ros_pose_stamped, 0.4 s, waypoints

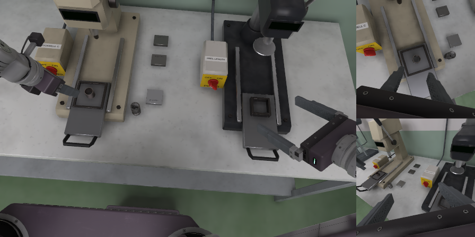R 385 -380 338, 67 51 -54, 63 -78 4, 110. L 494 197 191, 29 -16 -94, -51 -86 -1, 56. Camera 132 -134 865, 39 -1 -92, 7 -100 4
right_pose: {position: {x: 0.3847, y: -0.3800, z: 0.3375}, orientation: {x: -0.823, y: -0.301, z: -0.460, w: 0.142}}
right_gripper: {position: 0.1100}
left_pose: {position: {x: 0.4940, y: 0.1969, z: 0.1913}, orientation: {x: 0.951, y: -0.259, z: 0.166, w: 0.041}}
left_gripper: {position: 0.0564}

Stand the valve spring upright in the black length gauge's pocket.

right_pose: {position: {x: 0.3847, y: -0.3800, z: 0.3376}, orientation: {x: -0.823, y: -0.301, z: -0.460, w: 0.142}}
left_pose: {position: {x: 0.4836, y: 0.2022, z: 0.2009}, orientation: {x: 0.951, y: -0.259, z: 0.161, w: 0.042}}
